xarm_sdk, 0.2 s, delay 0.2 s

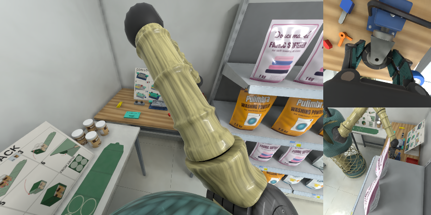R 582 -578 68, -1 0 -100, -67 -74 0, 70. Base. Head -30 38. Camera 125 -44 602, 68 -40 -62, -51 -86 0
arm.set_servo_cartesian([582.0, -577.8, 68.0, 179.8, 0.3, -42.0])
arm.set_gripper_position(530)
base.move(0.0, 0.0, 0.0)
head.move(-30.5, 38.0)

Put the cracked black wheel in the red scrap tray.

arm.set_servo_cartesian([581.8, -576.9, 68.5, 179.8, 0.3, -42.0])
arm.set_gripper_position(486)
